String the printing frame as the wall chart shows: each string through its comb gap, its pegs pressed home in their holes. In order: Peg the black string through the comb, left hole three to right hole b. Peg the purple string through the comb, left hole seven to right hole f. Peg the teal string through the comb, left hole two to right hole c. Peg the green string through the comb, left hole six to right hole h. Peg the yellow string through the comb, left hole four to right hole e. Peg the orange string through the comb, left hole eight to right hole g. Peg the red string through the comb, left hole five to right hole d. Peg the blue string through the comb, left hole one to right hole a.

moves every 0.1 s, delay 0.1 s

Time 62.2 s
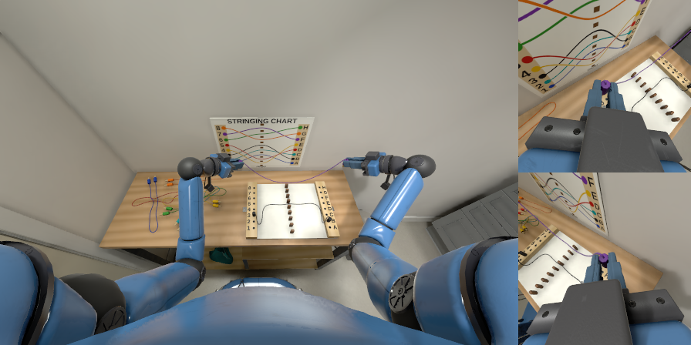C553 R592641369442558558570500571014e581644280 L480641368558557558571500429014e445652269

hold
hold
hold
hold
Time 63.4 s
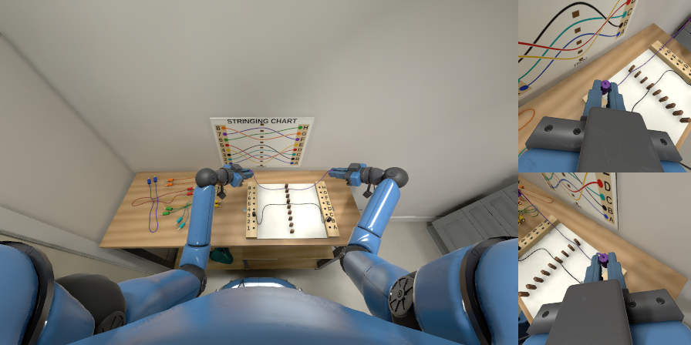C553 R574662368436557552563500578014e572649273 L498662369565558550561500421014e448654264

R457524490500488500500 L542524496500514500500
R468530484500485500500 L532530492500519500500
R483534479500482500500 L518533490500523500500
R506526477500481500500 L495525490500523499500
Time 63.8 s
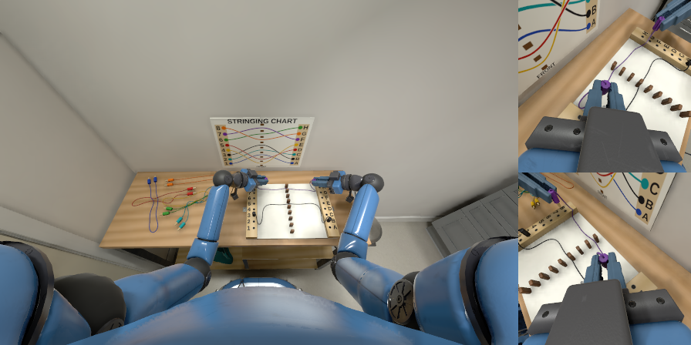C553 R563674362427557538545500589014e567651271 L509674366575558532539500408014e450652270

R526514479500482500500 L474514491500522499500
R535507486499487500500 L465507493500516500500
R534505494499493499500 L467504496500509500500
R523509497500497499500 L478508498
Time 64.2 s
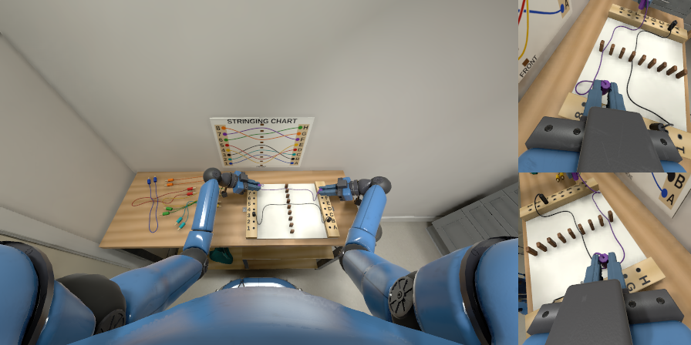C553 R577679356421557522526500596014e576646277 L495679363581557513515500401014e446650275

R510513498 L489513499499502501500
R503509499 L496510499
L499503500500500500500
hold
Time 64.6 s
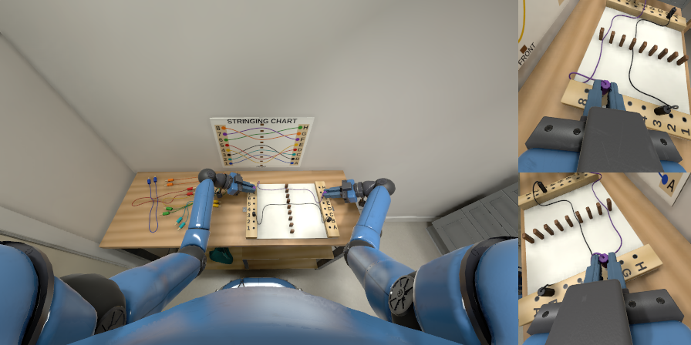C553 R578682355421557522526500596014e578646278 L494682363581557511514499401014e445650276

L500499500
hold
hold
hold
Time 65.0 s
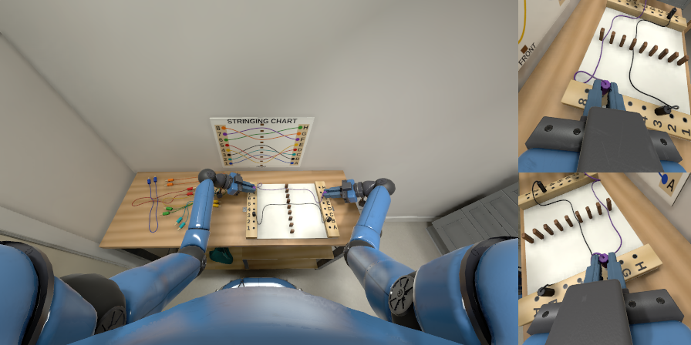C553 R578682355421557522526500596014e578646278 L494682363581557511514499401014e445650276

hold
hold
hold
hold
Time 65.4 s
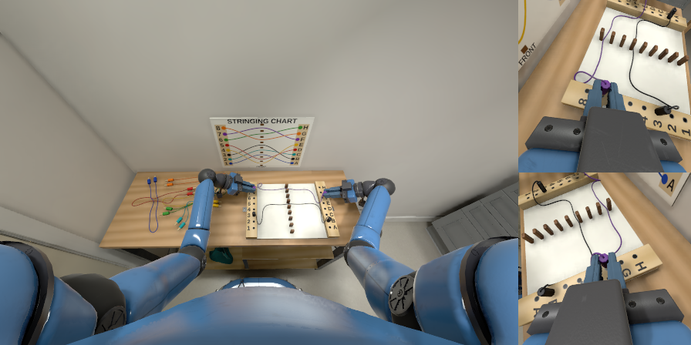C553 R578682355421557522526500596014e578646278 L494682363581557511514499401014e445650276

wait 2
R500501500 L500501500
R500503499499499500500 L500504500501500500500
R500505499 L500505500
R500505500 L500505499
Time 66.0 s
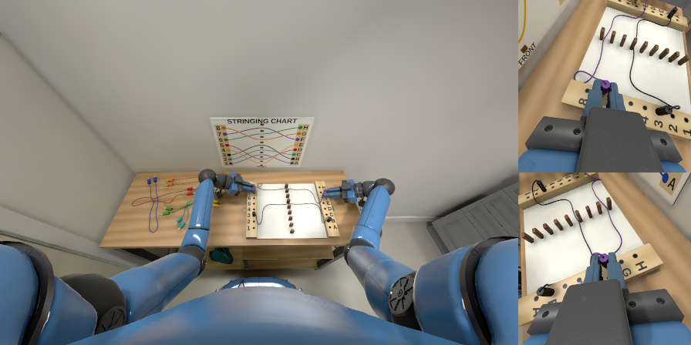C553 R578684355421557521525500597014e578645279 L494683363581557512514500401014e445650276

R500505500 L500505500
R500505500 L499506500
R500505500 L499505500
R500506500 L499506500500499501500
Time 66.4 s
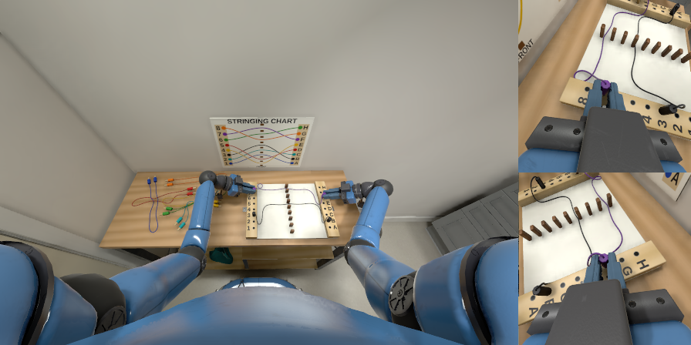C553 R578686355420557521525500597014e578645279 L494685363582557512514500401014e445650276

R500507500499501499500 L500508501
R500507500499500498500 L500509501499500502500
R500507500499500498500 L500508500
R500509500499500498500 L500510500500500503500
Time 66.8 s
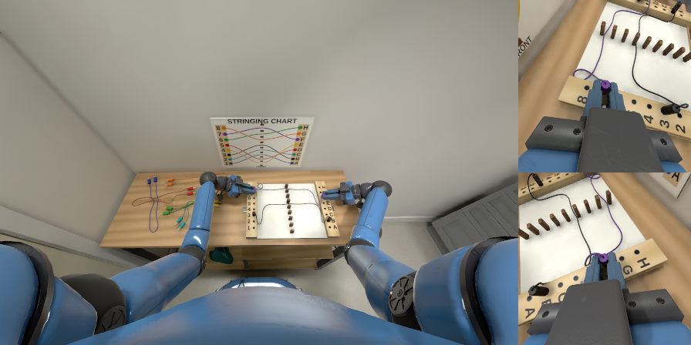C553 R579687356421558521526500597014e578645280 L494687363581557512514500401014e445650277

R500511500 L500513501
R500512500 L500514501
R500510500 L500514501
hold
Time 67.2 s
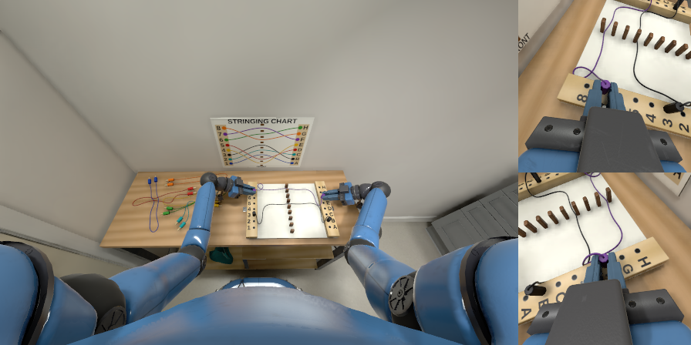C553 R579689356421557522526499597014e579645280 L494689364581557512514501401014e446650278

hold
R500505500 L500505500
R500501500498500498510 L499501500499499503510
R500500499498500498507 L500500500499500502507
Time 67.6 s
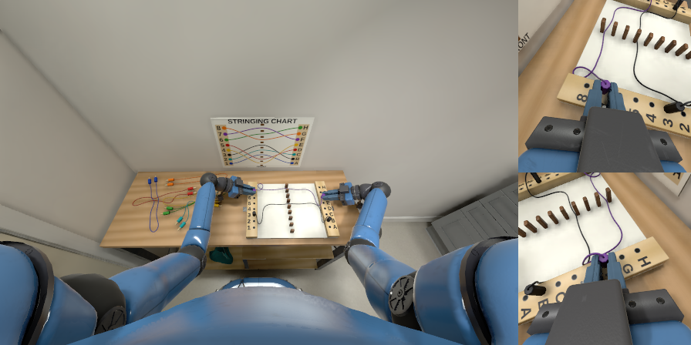C553 R579688356421558521526499597014e578645279 L494688363581558512514500401014e445650276

hold
hold
hold
hold
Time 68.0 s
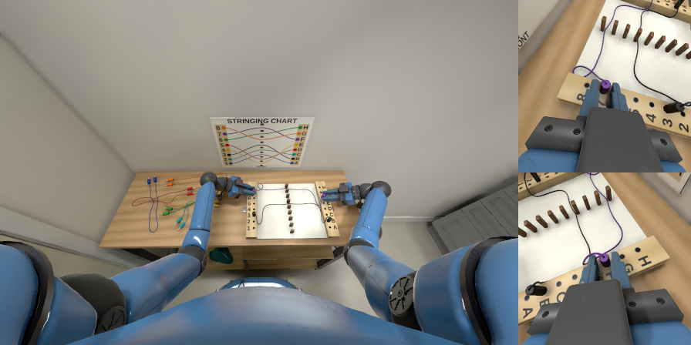C553 R578688355422559521526500597021e578646278 L493688362580559512514500401021e445650276

R501498500 L498499499
R508492498 L491493498
R515484497501501501500 L483485498500499501500
R516472501502503500500 L476475497500498502500
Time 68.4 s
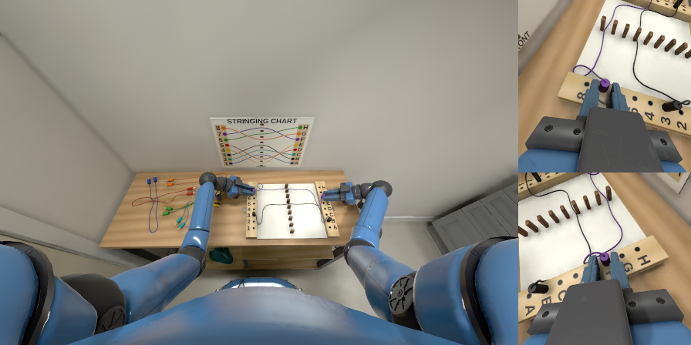C553 R581686354422559521526500597021e579645278 L491686362580559512515500401021e444651275

R512462506502505498500 L470467496499497503500
R496458506502506501500 L461466496498492507500
R479459503503506506500 L451470496497487512503
R470473496501505507500 L442480496495484515500
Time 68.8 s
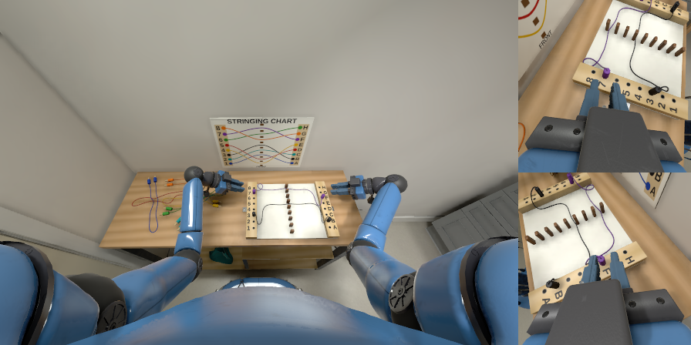C553 R581667356423556530535497594021e577646276 L472671360570568520527500404021e441651272

R467488491498503506500 L437490496493482517500
R462495495495506496500 L435497496491480518500
R458496501493511485500 L434500496490478517500
R454492503494514486500 L433503497490478515500
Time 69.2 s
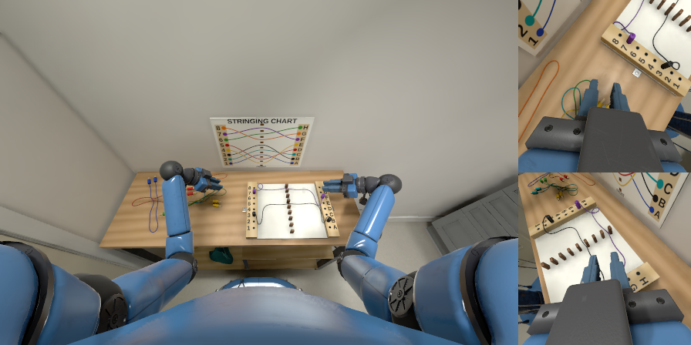C553 R567664355428560533543501591021e567651269 L447669359547584527551500414024e437651272

R453487503496514493500 L434508497489478513500
R461483502497511497500 L439514497488479513500
R473483501499508498500 L447519497487482512500
R487489501500504499500 L458520498487486511500
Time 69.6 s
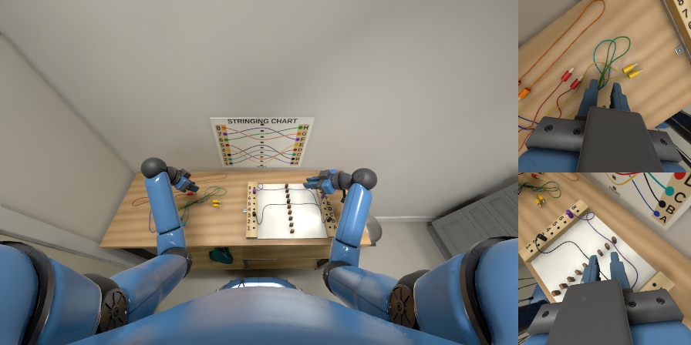C553 R549658356443571542559500581021e560653264 L420673358521595523576499435024e433649277

L469517498489489510500
R500500501500500501500 L483509499493494506500
R500500500 L494503500
L499500500500500501500
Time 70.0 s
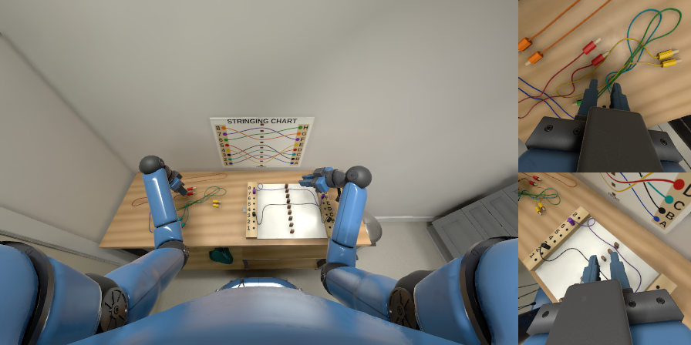C553 R546656356444571543561500579021e559653264 L409679357508599512584499445024e431647280

hold
B499500500
B490500500
B475501500
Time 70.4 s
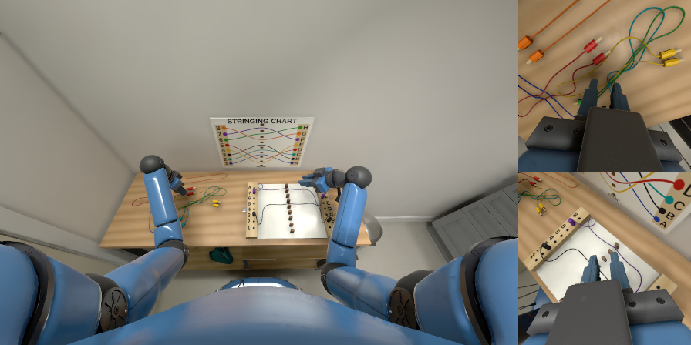C553 R546656356444571543561500579021e559653263 L409679357508599512584500445024e431647278

B461501500
B455501500
B457500500
B468500500
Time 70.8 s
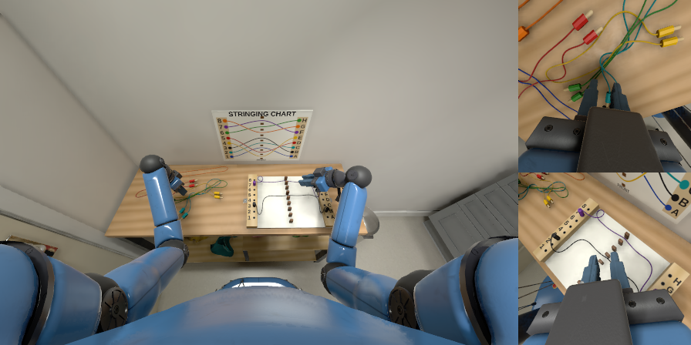C553 R546655357444570543561500579021e559654266 L409678358508599512584500445024e431648282

B485500500
hold
hold
hold
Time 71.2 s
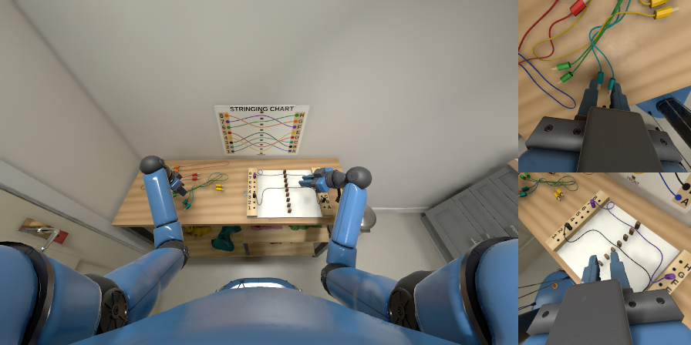C553 R546656356444570543561500579021e559654264 L408679357507599512584500445024e431648280

hold
hold
hold
hold
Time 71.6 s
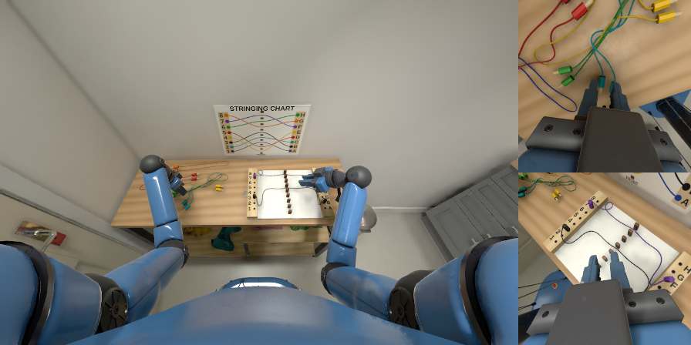C553 R546656356444570543561500579021e559654265 L409679358508599512584500445024e431648281

hold
hold
L495506495498499501500
L491513490496498502500
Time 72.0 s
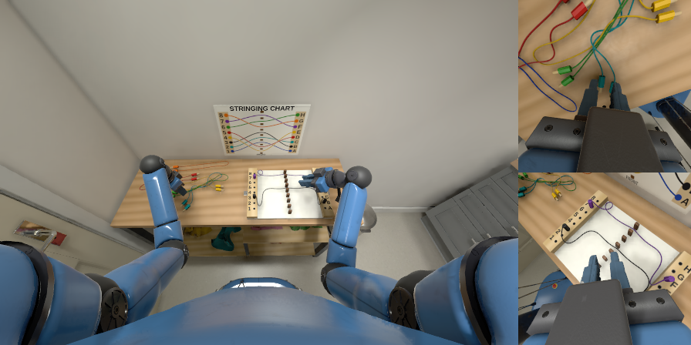C553 R546656356444571543561500579021e559653263 L408680356507599511584500446024e431647279

L492520492490498506500
L495525497483499510500
L497525504480499511500
L498522508480498510500
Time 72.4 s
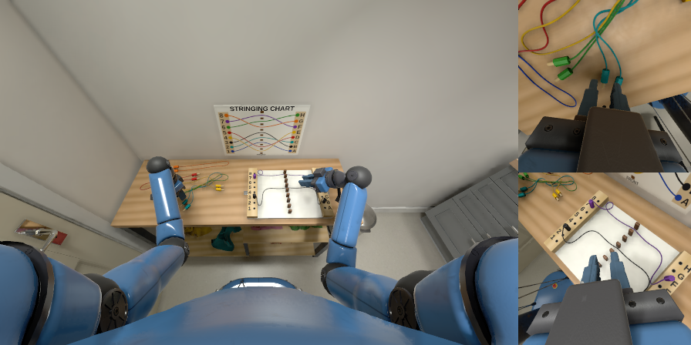C553 R546656356444571543561500579021e559654264 L405689355497600492585499448024e432644287

L499515506480498510500
L500508502480499511500
L501503500481500511500
L502498498482501512500
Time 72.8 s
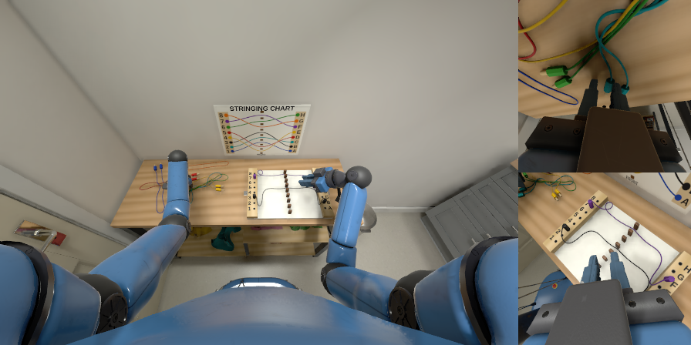C553 R546656356444571543561500579021e559653264 L405695357481591462587497450024e433633303

L502494495484503512500
L502493494487504510500
L502499496496502504500
L501507498505500498500
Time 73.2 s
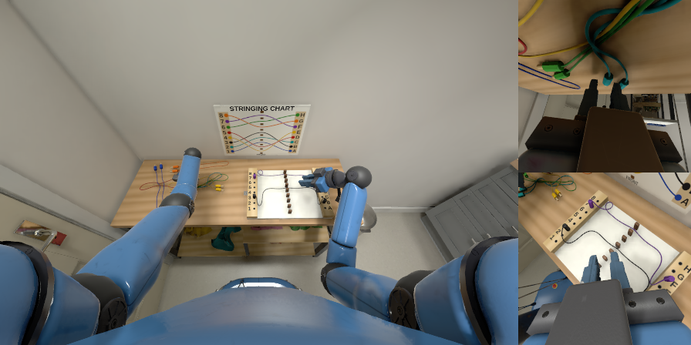C553 R546656356444571543561500579021e559653264 L405694355466577446585500447024e436626311

L499511498506500496500
L499511499504500497500
L500507500503500498500
hold
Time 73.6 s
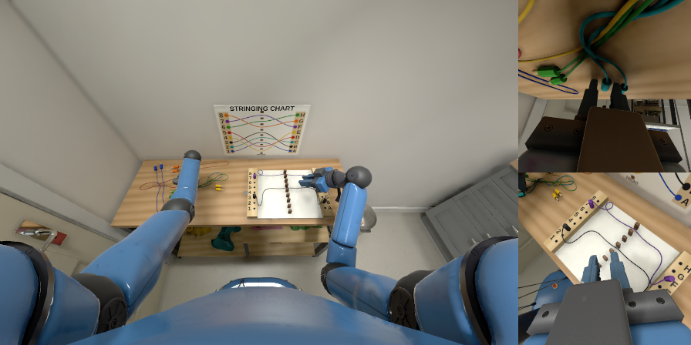C553 R546656356444571543561500579021e559654264 L406698355470582451585500447024e435630307

L501500501500500500500
L500500500
hold
hold
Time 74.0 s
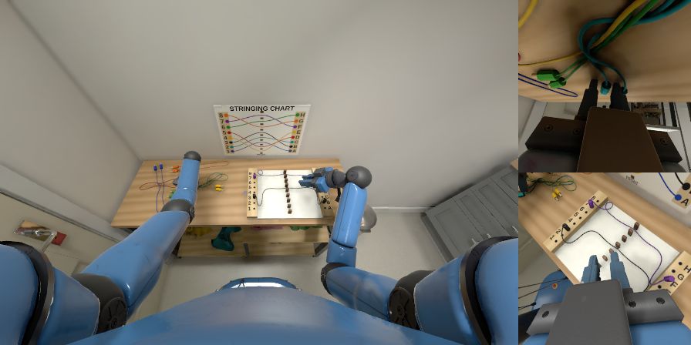C553 R546656356444571543561500579021e559653264 L405698355470582451585500447024e435630307

hold
hold
L500500499
hold
hold
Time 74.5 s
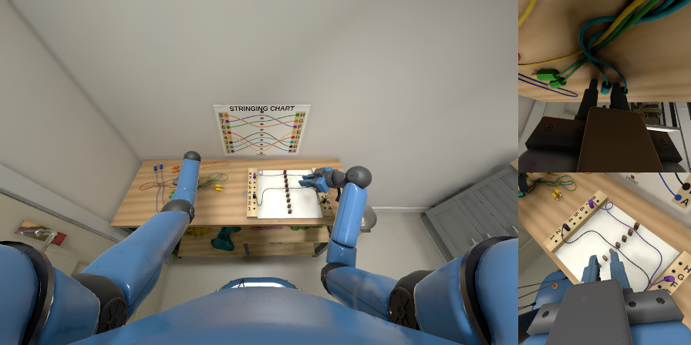C553 R546656356444571543561500579021e559653264 L405698355470582451585500447024e435630307

hold
L500499499
L500499499500500500476
L499500499
hold
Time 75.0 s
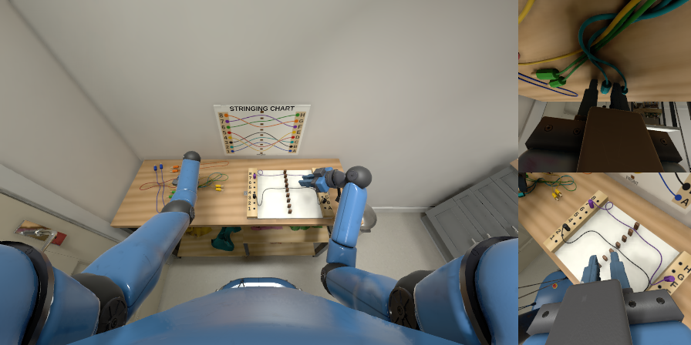C553 R546656356444571543561500579021e559653264 L405698354470582451585500447019e435630306

L500500499
hold
hold
R493499498500499500540 L500498501508499495500
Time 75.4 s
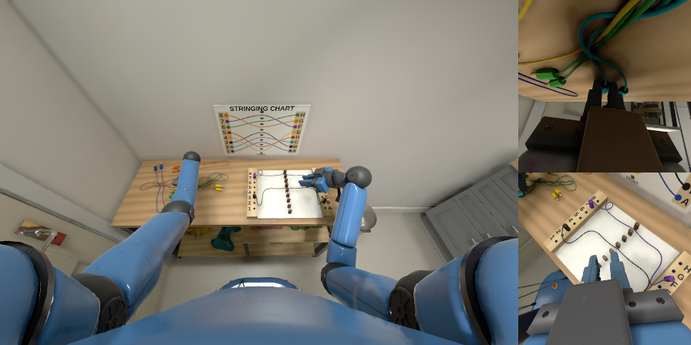C553 R546656356444571543561500579021e559654264 L405698354471583452585500447014e435631306

R485499497501499500540 L499495503515498489500
R479498495501499501540 L498492502518499487500
R477497494501498501540 L498489501519499487500
R475497494501497501540 L498482500522500487500
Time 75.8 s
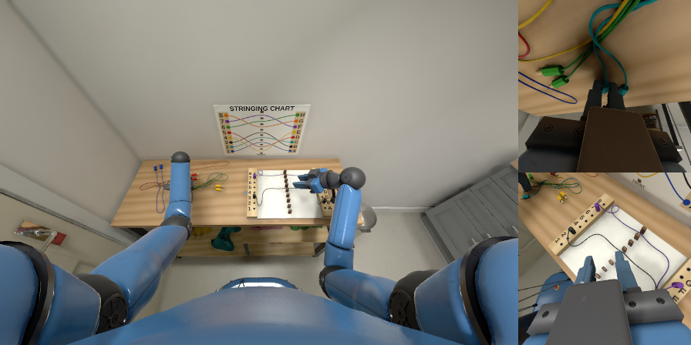C553 R538655354442570543559500581049e557654262 L405695355487596474586498449014e433641293

R474498494501497501540 L498473501522502489500
R474499494501498501533 L494467510516504498500
R474499494501498502500 L490463521509505508500
R474499494500497502500 L489460532501506517500
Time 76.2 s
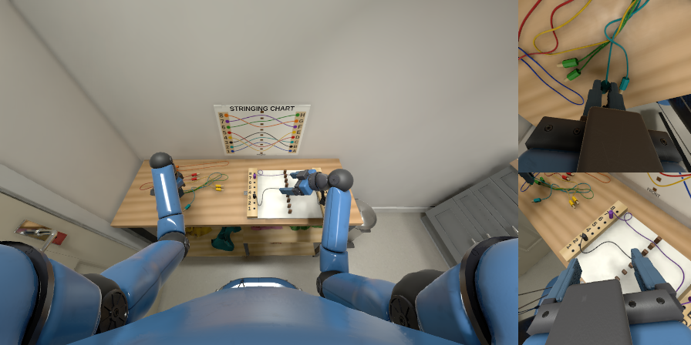C553 R526655352439568541556499583094e555655259 L402681360490600500583508444014e431644287

R474500495500497501500 L491458536498506521500
R474500495501498501500 L494449532507506514500
R474500494501498502500 L495441524518506503500
R473499492501497502500 L496436517524506495500
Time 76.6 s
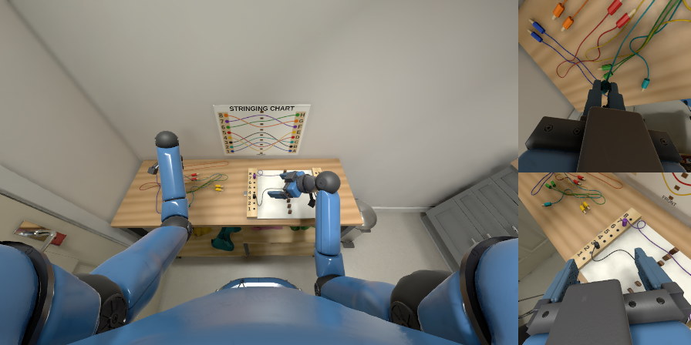C553 R513655349436566539552500585094e552655256 L399655374473595518574532440014e432638296

R473499492501497501500 L498434514527506491500
R473500493501498501500 L502434512527506488500
R473501495501498501500 L506438510525506485500
R474502495500498501500 L509449503521507481500
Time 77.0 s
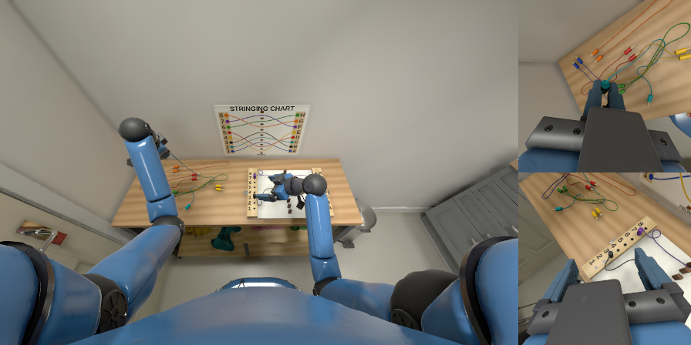C553 R502655347434565538550499587094e551655255 L400630379491585551575540447014e425636297

R474502495500497502500 L510463493517508479500
R474502494501497502500 L509478482512509478500
R474502493501498501500 L508490474509511477500
R474502493501498501500 L508495469507511477500
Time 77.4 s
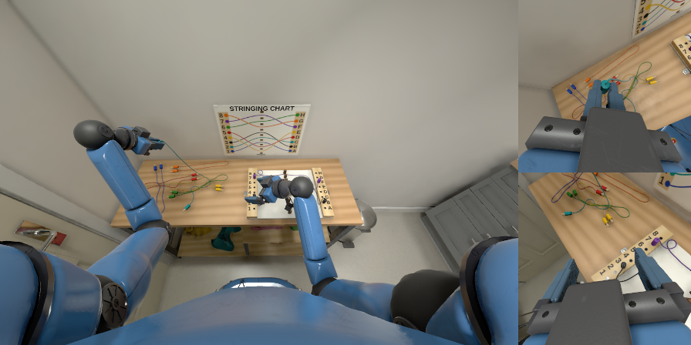C553 R490656344432564536547500589094e550655254 L404618372524571566579526444014e417638290

R473502494501497501500 L509495465506511477500
R474503495500497501500 L509491462507512477500
R475503495500498502500 L508484460508512477500
R474503494501498502500 L507469465508511479500
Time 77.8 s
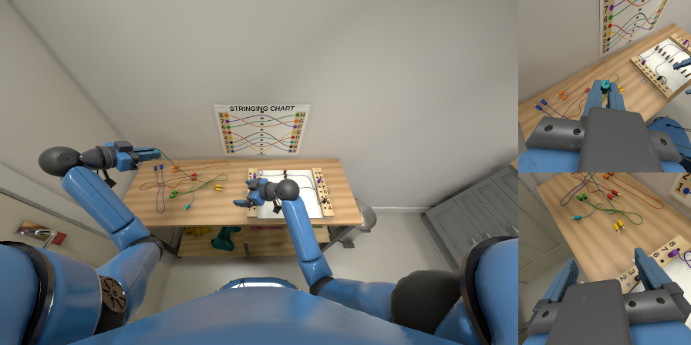C553 R477658342429562534543500590094e548655255 L408612354559547566572505431014e412643278

R474504493501498501500 L506454472508511482500
R475504494501498501500 L504442483506510487500
R475504495500497502500 L502436494504508492500
R474505495500497502500 L502434499503506496500
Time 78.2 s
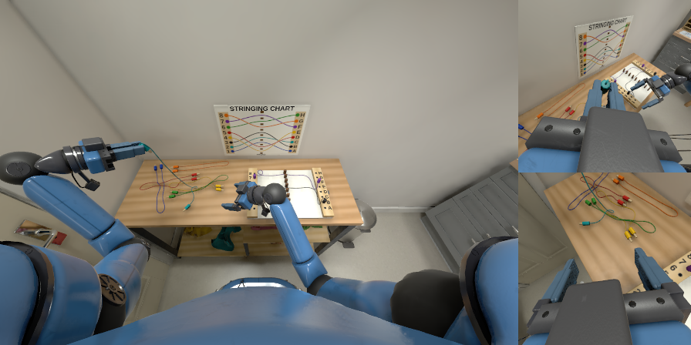C553 R467660340427560532540500592094e546655257 L409589348573532561564500423014e402636282

R474505494 L502434500502505497500
R475505494501498501500 L501434499501504498500
R475505494501497501500 L500434499501503498500
R477505494500498501500 L500434500502502497500
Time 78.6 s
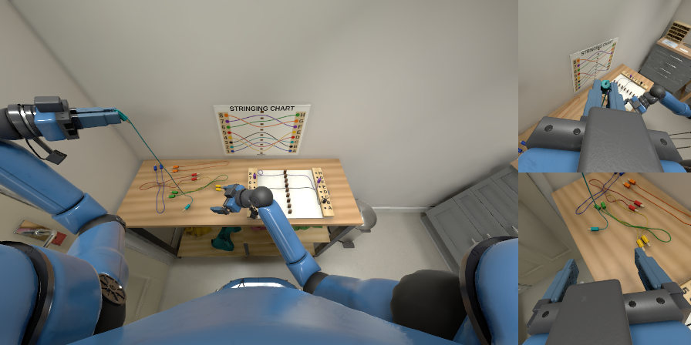C553 R454662337425559529536500593094e543654258 L410556348578528556559500419014e388616293

R479505495500498501500 L500435500503501496500
R482504496501498501500 L500441500503501496500
R486503496 L501448500502501497500
R493501498500499501500 L501455499502500498500
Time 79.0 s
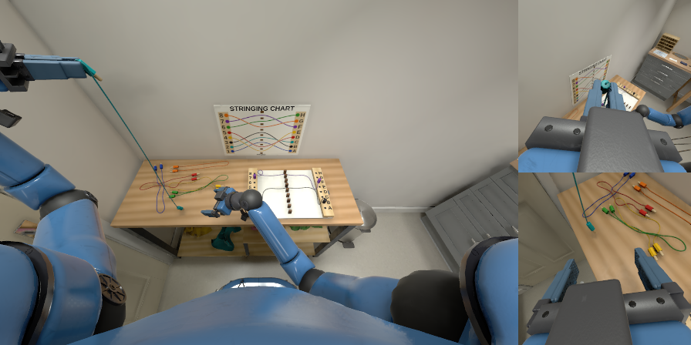C553 R447664335424558528534499594094e540654259 L410534348580523556557500418014e380597300

R498500499 L501463499502500498500
L501479499
hold
L500500500
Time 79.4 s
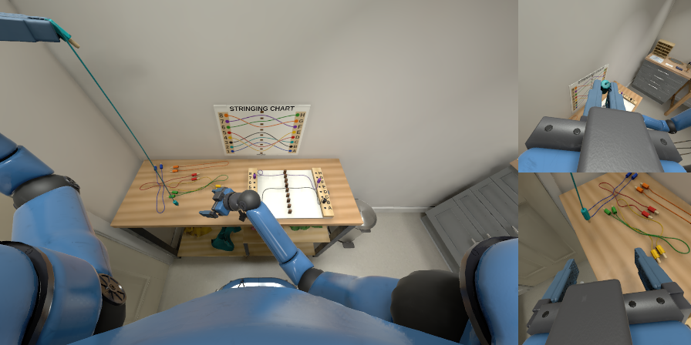C553 R446664335423557528534500594094e540654260 L410524347580521556557500418014e378589301

hold
hold
hold
hold
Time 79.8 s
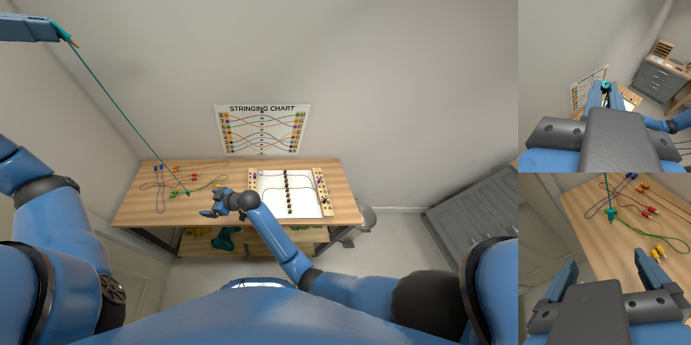C553 R446664335423557528534500594094e540654260 L410524347580521556557500418014e378589301

hold
L500499500
hold
hold
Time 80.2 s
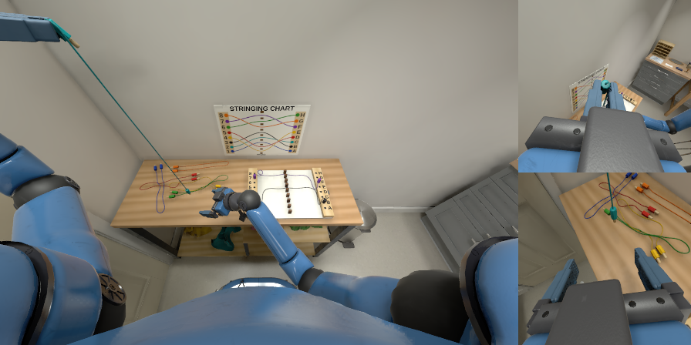C553 R446664335423557528534500594094e540654260 L410524347580521556557500418014e378589301

hold
hold
hold
hold
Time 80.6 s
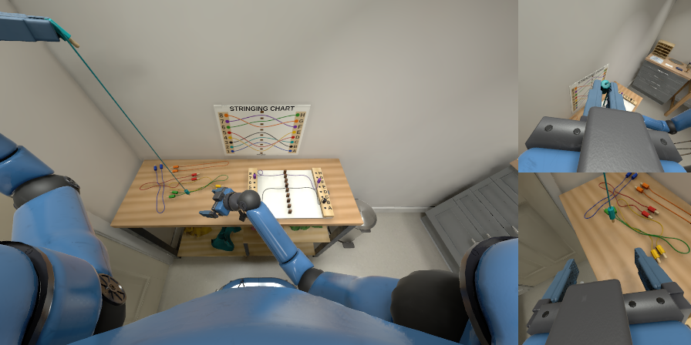C553 R446664335423557528534500594094e540654260 L410524347580521556557500418014e378589301

hold
hold
hold
hold
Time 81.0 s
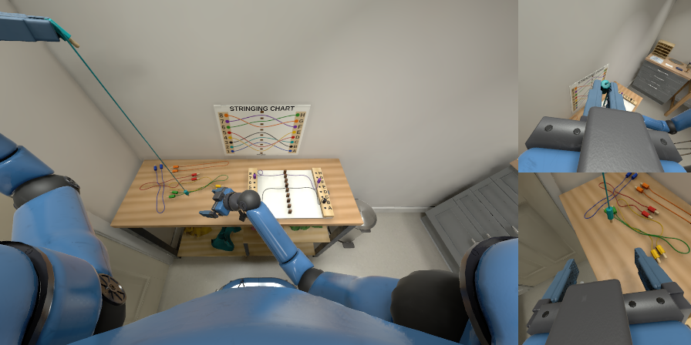C553 R446664335423557528534500594094e540654260 L410524347580521556557500418014e378589301

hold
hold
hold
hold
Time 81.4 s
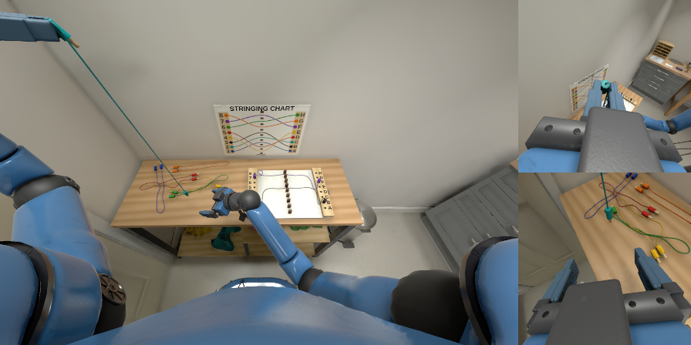C553 R446664335423557528534500594094e540654260 L410524347580521556557500418014e378589301

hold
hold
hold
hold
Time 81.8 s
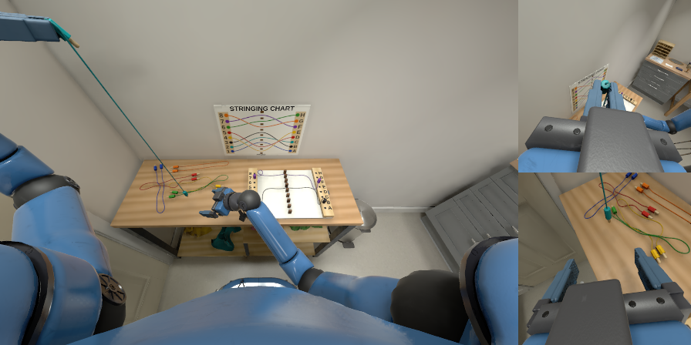C553 R446664335423557528534500594094e540654260 L410524347580521556557500418014e378589301

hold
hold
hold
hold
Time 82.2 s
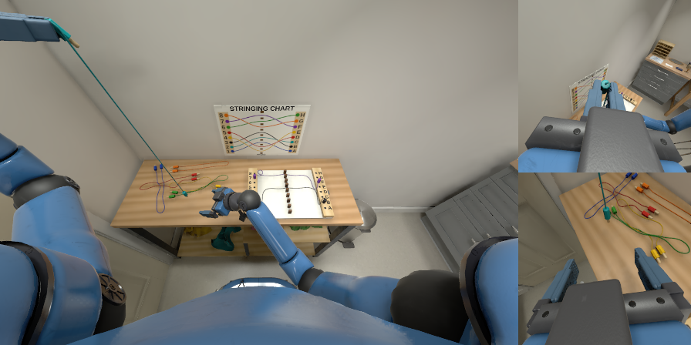C553 R446664335423557528534500594094e540654260 L410524347580521556557500418014e378589301

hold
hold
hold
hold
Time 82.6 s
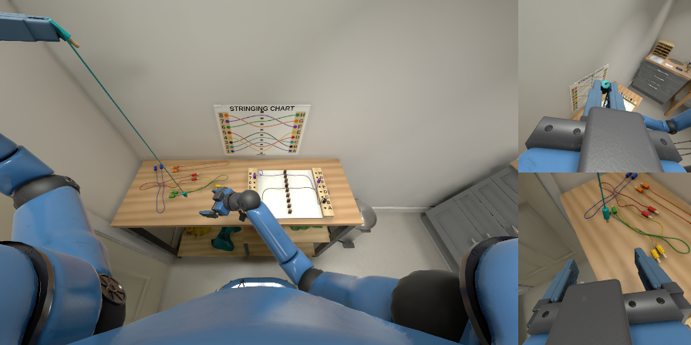C553 R446664335423557528534500594094e540654260 L410524347580521556557500418014e378589301

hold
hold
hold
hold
